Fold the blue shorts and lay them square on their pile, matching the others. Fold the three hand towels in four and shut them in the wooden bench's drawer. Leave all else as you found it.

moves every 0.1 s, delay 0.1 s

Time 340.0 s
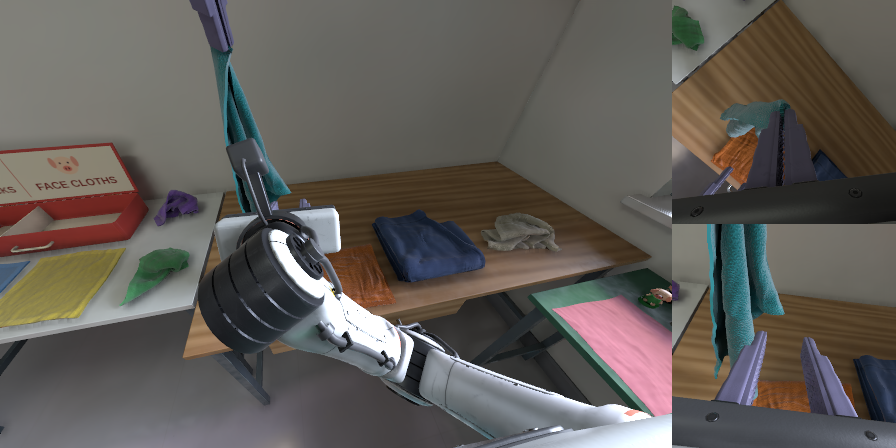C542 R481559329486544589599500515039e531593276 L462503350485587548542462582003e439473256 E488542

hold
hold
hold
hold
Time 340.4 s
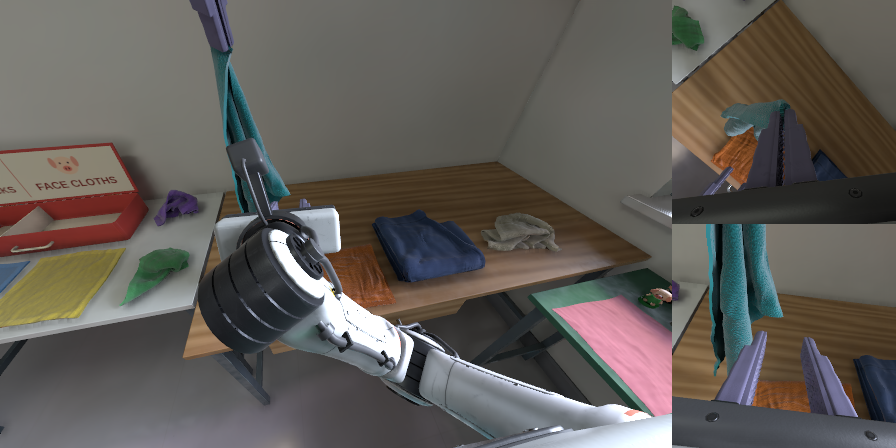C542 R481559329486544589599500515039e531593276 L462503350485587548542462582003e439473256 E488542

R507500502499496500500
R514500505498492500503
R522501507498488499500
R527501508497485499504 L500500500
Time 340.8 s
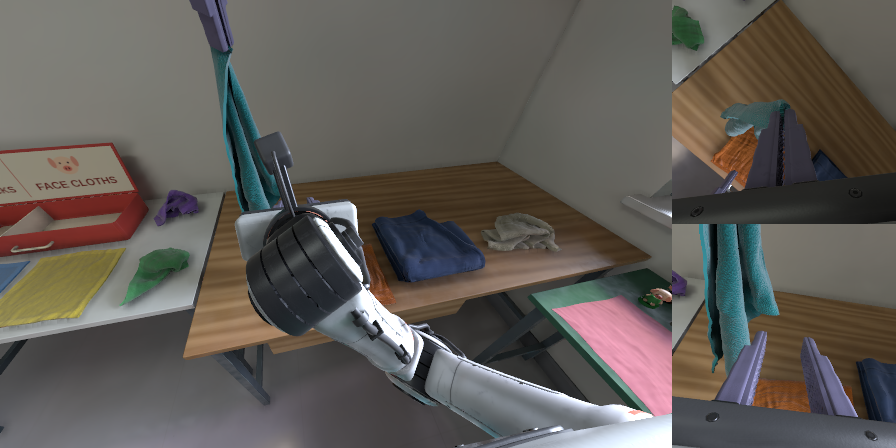C542 R487560330477546586597500526039e537596276 L462503350485587548542462582003e439473256 E488542

R529500509497484499500
R528500508498485499500
R522499506498488499500
R515499504499492499500
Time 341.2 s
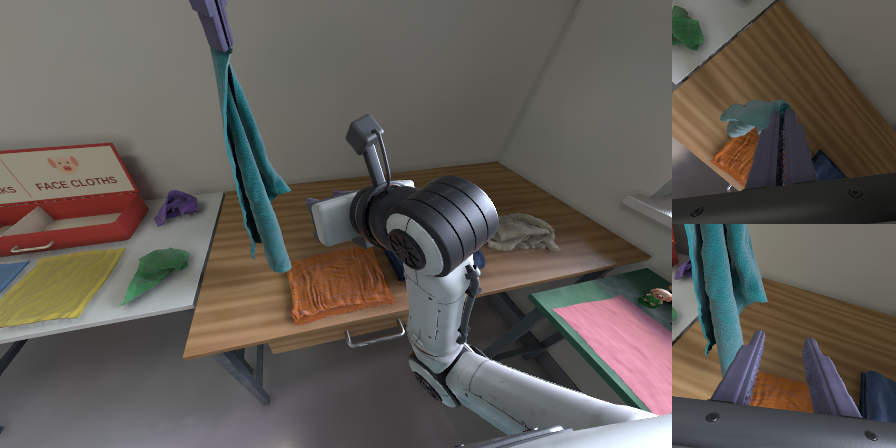C542 R498559334459549577588500547043e546598277 L462503350485587548542462582003e439473256 E488542

R507499502500496499500
hold
hold
hold
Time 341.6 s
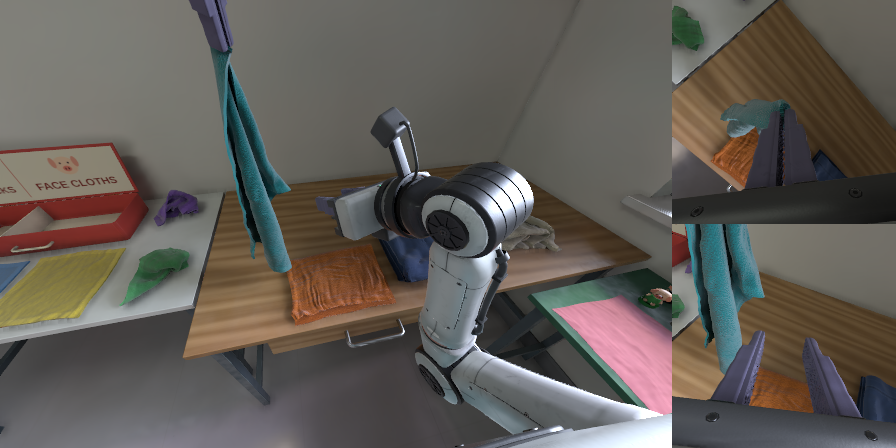C542 R500559334457550575586500550043e548598277 L462503350485587548542462582003e439473256 E488542

Re510498506
Re527493516
Re538488522
Re541483524
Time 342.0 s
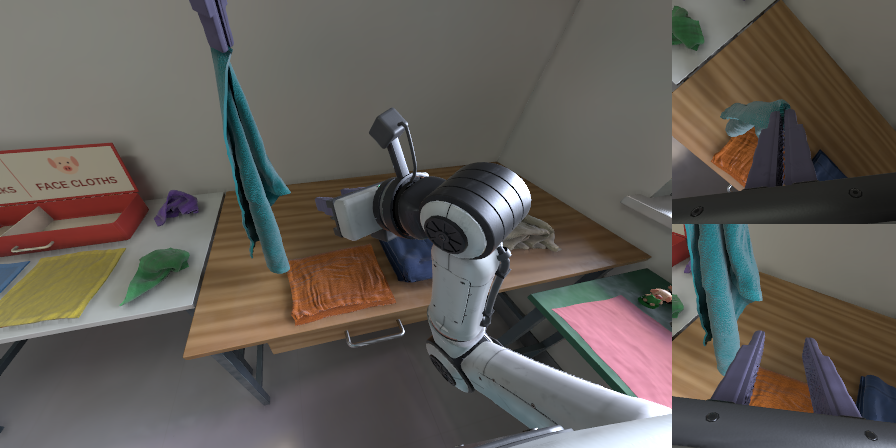C542 R500559334457550575587499550043e557596283 L462503350485587548542462582003e439473256 E488542

Re541480523
Re539476521
Re538473519
R500500500e537470517
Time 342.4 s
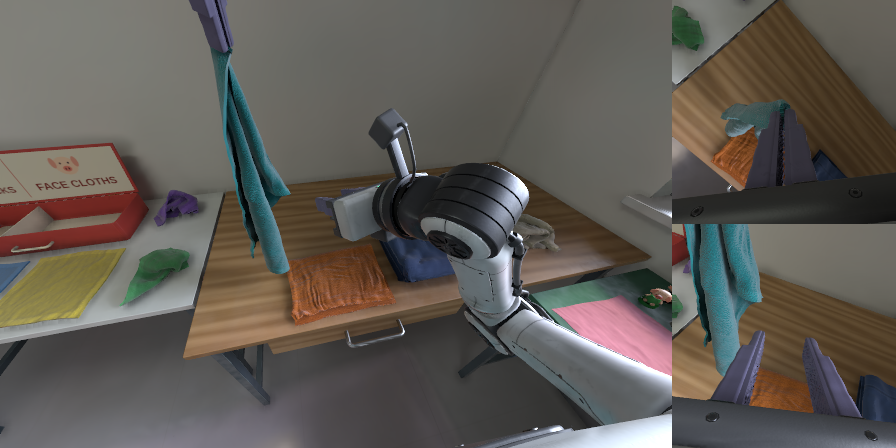C542 R500559334457550576587499550043e574585292 L462503350485587548542462582003e439473256 E488542

Re535467516
Re532465514
Re529463512
Re527461510
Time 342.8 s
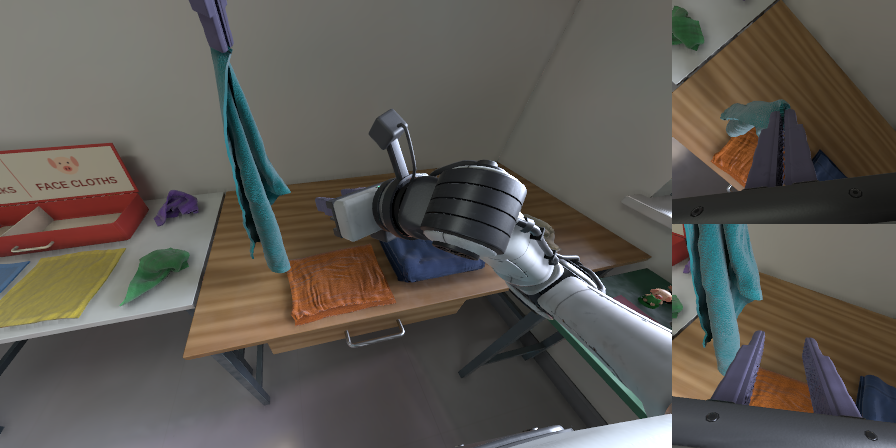C542 R500559334457549576587499550043e588570299 L462503350485587548542462582003e439473256 E488542

Re524461507
Re521461505
Re519461503
Re516461502
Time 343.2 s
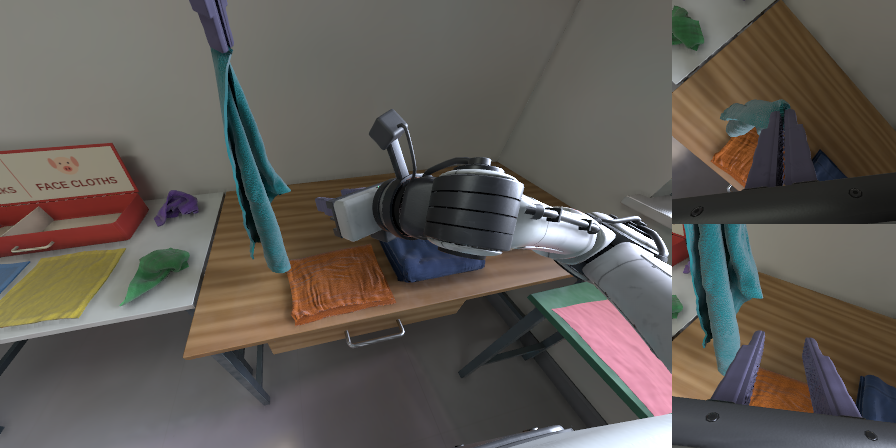C542 R500560334457549576587499550043e597553301 L462504350485587548542462582003e439473256 E488542

Re514462501
Re512461499
R500500500e509462497 Le499498499
Re507464497
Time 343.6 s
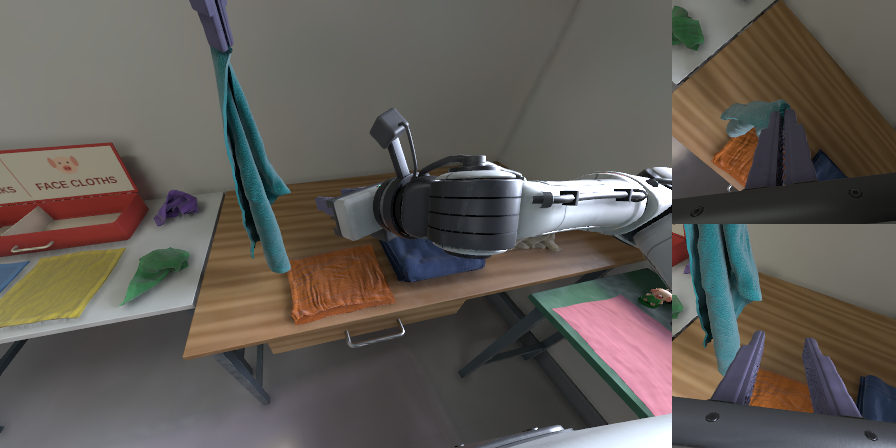C542 R500560334457549576587500550043e602536301 L462504350485586548542462582003e439473256 E488542

Re505464495 Le500502501
Re503462494
R500500500499500500500e501465493
Re500464492
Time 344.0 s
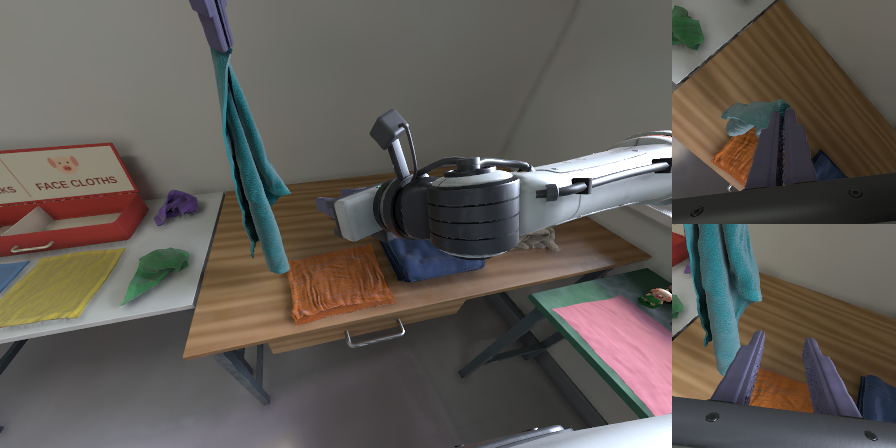C542 R500559334457550575587500550043e603520299 L462503350485587548542462582003e439473256 E488542

Re498464491
Re498475493
hold
hold
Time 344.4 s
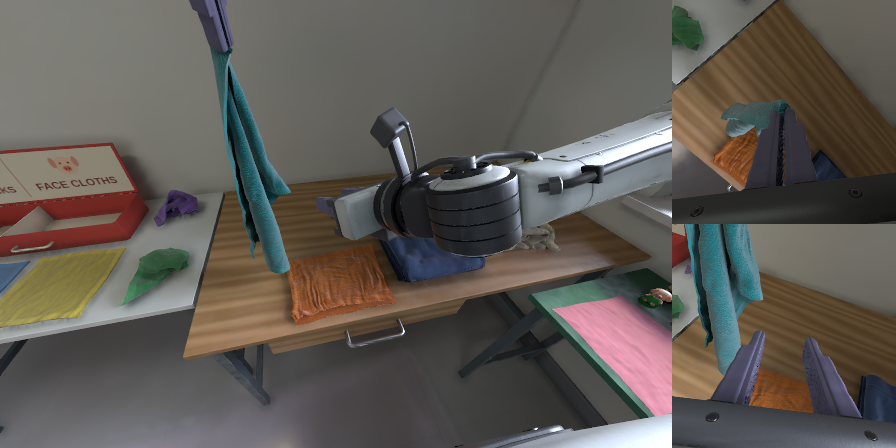C542 R500559334457550575587500550043e602510296 L462503350485587548542462582003e439473256 E488542

hold
hold
hold
hold
hold
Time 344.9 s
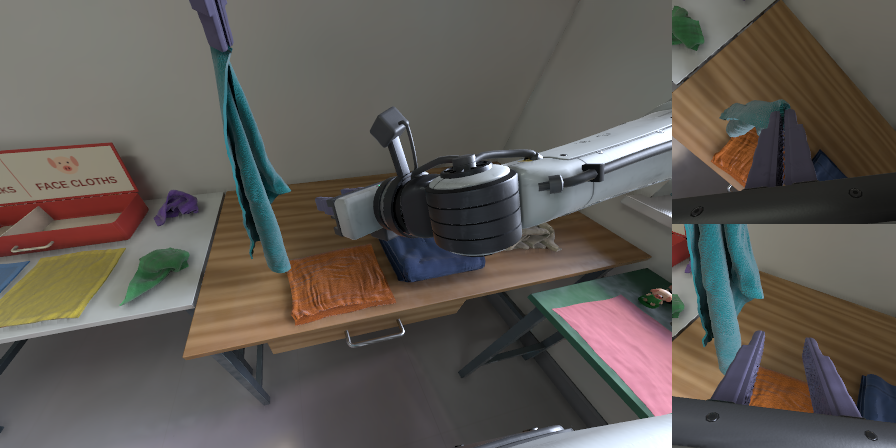C542 R500559334457550575587500550043e602510296 L462503350485587548542462582003e439473256 E488542

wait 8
L500500500499503503500
L500500500497506506500
L500500500496509509500
L500500500496511511500
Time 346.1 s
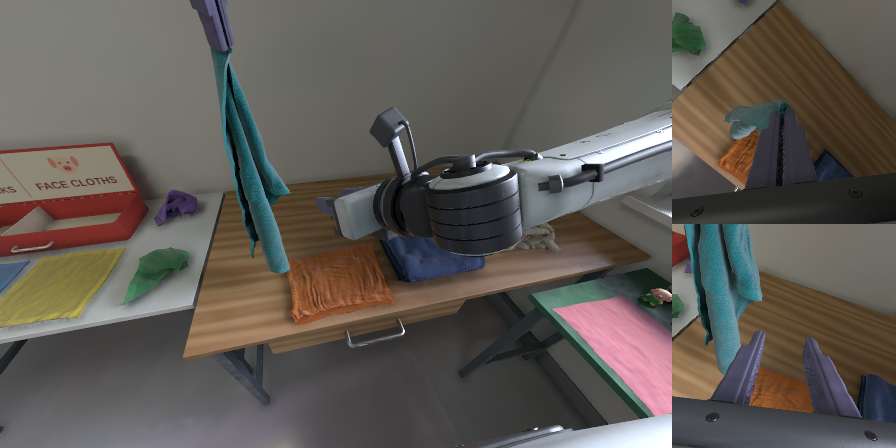C542 R500559334457550575587500550043e602510296 L462503350482587546552468579003e441474258 E488542

L500500500495511512500
L499500500495511512500
L499500501495512512500
L499500501495512512500
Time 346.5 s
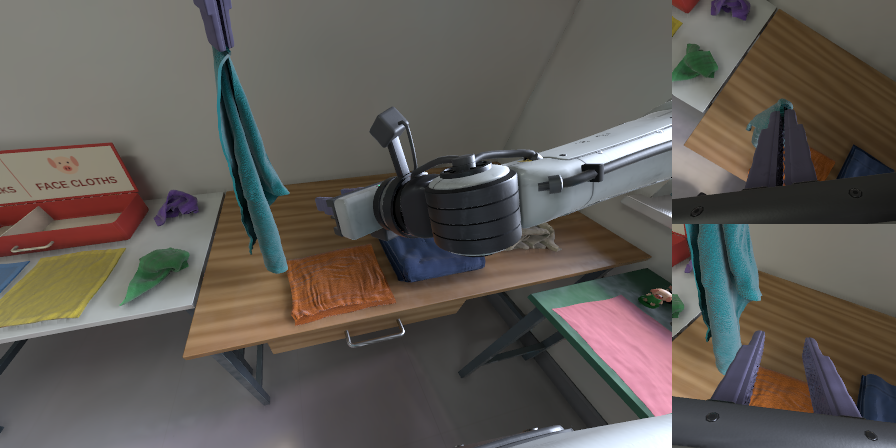C542 R500559334457550575587500550043e602510296 L462503350476586544567483572003e446476260 E488542

L499499501495512512500
L500499501495512512500
L500499500495512512500
L500500500495512512500
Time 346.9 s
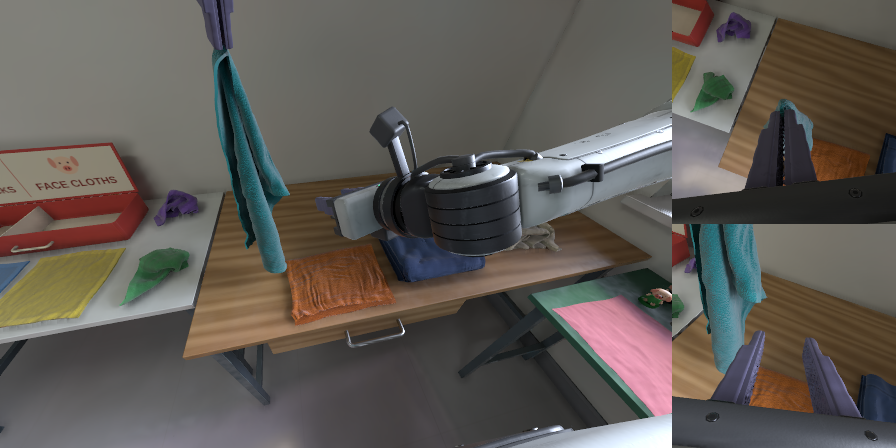C542 R500559334457550575587500550043e602510296 L461503350468585542581501559003e451479262 E488542

L499499501495512512500
L499499501495512512500
L499499501495512512500
L500499501495512512500e506498497
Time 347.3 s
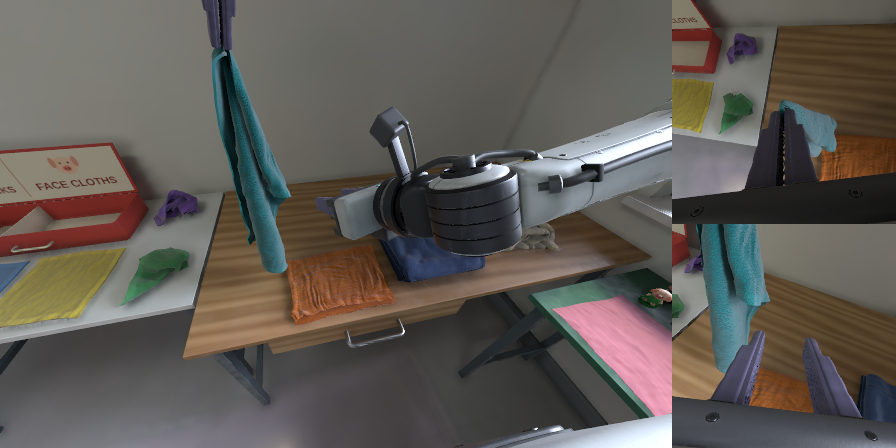C542 R500559334457550575587500550043e602510296 L461503351461582542588521542003e454479263 E488542

L500499501496512512500
L500498501496512511500
L499499501495512511500
R500500500 L500499502495512512500
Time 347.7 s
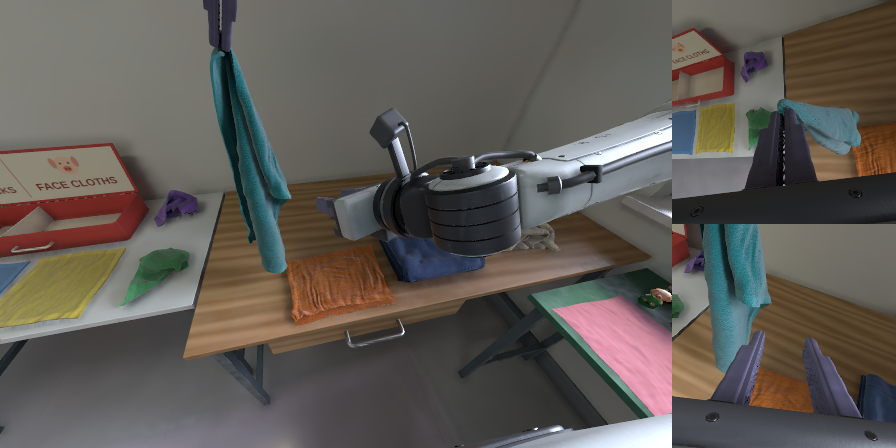C542 R500560334457550575587500550043e602510296 L461503351455577545589539523003e455478261 E488542

L501499502495512512500
L500498501495512512500
L499498501495512512500
L499499502495511512500
